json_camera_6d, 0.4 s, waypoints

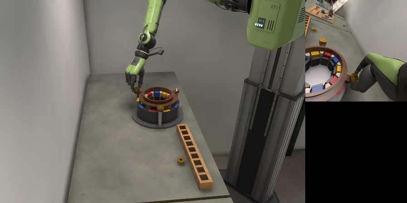R -75 -66 1321, -1 87 50, -58 40 -71, 17, tips 15 25 124, 15 69 126, 6 45 71, -10 42 63. Base. Camera 725, 2 -86 -50
{"arm": {"position": [-0.075, -0.066, 1.321], "rotation": [0.813, 0.294, -0.502, -0.582, 0.402, -0.707], "gripper": 0.017, "thumb": [0.015, 0.025, 0.124], "index": [0.015, 0.069, 0.126], "middle": [0.006, 0.045, 0.071], "ring": [-0.010, 0.042, 0.063]}, "base": [0.000, 0.000, 0.000]}

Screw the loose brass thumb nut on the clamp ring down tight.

{"arm": {"position": [-0.075, -0.066, 1.321], "rotation": [0.813, 0.294, -0.502, -0.582, 0.402, -0.707], "gripper": 0.007, "thumb": [-0.004, 0.033, 0.124], "index": [0.032, 0.062, 0.125], "middle": [0.006, 0.045, 0.071], "ring": [-0.010, 0.042, 0.063]}, "base": [0.000, 0.000, 0.000]}
